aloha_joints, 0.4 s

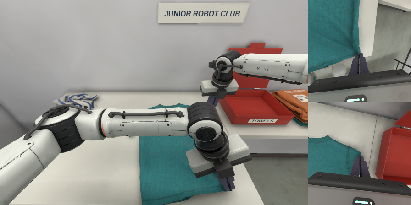R joints 102 30 -118 67 -81 68 -145, 624 -266 812, 17 -7 -98, -1 -100 7, 4. L joints 74 -4 -83 95 79 -71 102, 297 -212 824, -13 -45 -88, 13 -89 43, 4. Torso joints 271. Base. Head 0 40. Camera 155 0 1249, 76 0 -64, 0 -100 0
[1.289, -0.062, -1.453, 1.664, 1.385, -1.245, 1.781, 0.03, 1.777, 0.529, -2.063, 1.168, -1.408, 1.191, -2.537, 0.03, 0.271, 0.000, 0.000, 0.000, -0.001, 0.701]

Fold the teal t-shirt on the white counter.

[1.293, -0.057, -1.455, 1.676, 1.386, -1.257, 1.797, 0.02, 1.857, 0.505, -2.063, 1.253, -1.450, 1.232, -2.443, 0.04, 0.271, 0.000, 0.000, 0.000, -0.002, 0.701]
